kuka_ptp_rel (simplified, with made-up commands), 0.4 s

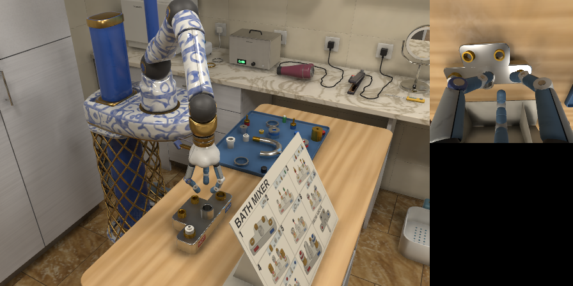R joints 27 42 -17 89 15 51 -108, 466 -323 112, 0 0 -100, 52 85 0, 35, tips 0 -25 146, 22 13 146, -22 12 146. Torso joints 591. Base. Camera 959 -1096 810, -44 74 -52, 86 50 -2

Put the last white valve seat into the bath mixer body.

PTP_REL {A1 -11.71, A2 -7.65, A3 -2.42, A4 17.13, A5 1.80, A6 -8.91, A7 13.29}
GRIP(35.1)
